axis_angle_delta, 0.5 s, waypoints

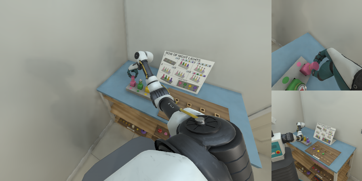R 603 -350 150, 0 0 -100, 78 62 0, 25, tips 15 26 124, 24 66 125, 6 67 125, -9 40 59, -21 40 54. Base. Head -32 49. Camera 61 -46 680, 56 -34 -76, -52 -85 0

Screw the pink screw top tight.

position: 0.0 0.1 -0.3; rotation: 0.00 0.00 -1.00 60.5; gripper: 1.1; thumb: 0.2 1.6 -0.4; index: -0.2 -0.9 -0.2; middle: 0.0 -0.8 -0.3; ring: 0.0 0.1 -0.3; little: 0.0 0.1 -0.3
base: 0.0 0.0 0.0
